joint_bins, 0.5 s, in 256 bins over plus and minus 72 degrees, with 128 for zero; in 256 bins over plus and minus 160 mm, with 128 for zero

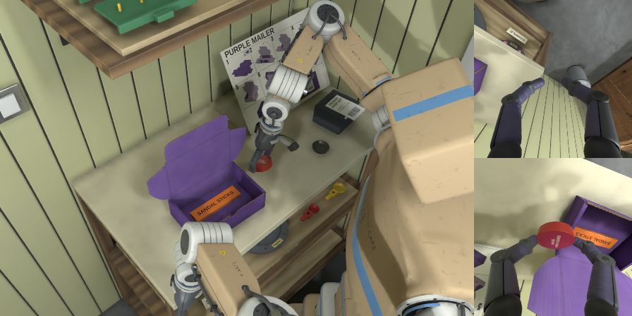R joints 128 44 -120 130 -75 8 108, 346 -315 123, 14 -8 -99, 47 88 -1, 52, tips 0 -31 146, 0 38 146. L joints 111 10 -111 81 -69 14 68, 483 127 113, 17 -6 -98, 6 100 -5, 27, tips 0 22 146, 0 -22 147. Torso joints 483. Base. Camera 316 525 1053, 8 -67 -74, -99 -12 0

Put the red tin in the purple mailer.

118 83 129 97 132 127 162 76 128 128 128 128 128 128 128 128 128 129 128 128 128 55 128 128 128 128 128 128 128 128 128 128
